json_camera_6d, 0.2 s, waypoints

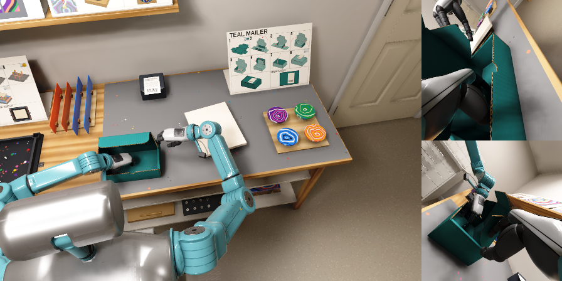R -188 13 1181, -49 33 81, -87 -25 -43, 16, tips 15 24 124, 15 67 125, 6 44 74. L -358 118 1228, -13 42 90, -77 53 -36, 34, tips 13 -12 124, 15 -78 125, 6 -44 70. Base. Camera 1887, 0 -58 -82
{"right": {"position": [-0.188, 0.013, 1.181], "rotation": [-0.060, 0.912, -0.406, -0.869, -0.248, -0.429], "gripper": 0.016, "thumb": [0.015, 0.024, 0.124], "index": [0.015, 0.067, 0.125], "middle": [0.006, 0.044, 0.074]}, "left": {"position": [-0.358, 0.118, 1.228], "rotation": [0.624, 0.738, -0.257, -0.770, 0.526, -0.360], "gripper": 0.034, "thumb": [0.013, -0.012, 0.124], "index": [0.015, -0.078, 0.125], "middle": [0.006, -0.044, 0.070]}, "base": [0.000, 0.000, 0.000]}

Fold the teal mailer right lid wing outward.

{"right": {"position": [-0.215, 0.017, 1.180], "rotation": [-0.067, 0.915, -0.397, -0.841, -0.266, -0.472], "gripper": 0.019, "thumb": [0.015, 0.024, 0.125], "index": [0.015, 0.071, 0.125], "middle": [0.006, 0.044, 0.074]}, "left": {"position": [-0.361, 0.127, 1.239], "rotation": [0.625, 0.735, -0.263, -0.769, 0.522, -0.369], "gripper": 0.043, "thumb": [0.016, -0.007, 0.124], "index": [0.015, -0.086, 0.125], "middle": [0.006, -0.044, 0.072]}, "base": [0.000, 0.000, 0.000]}
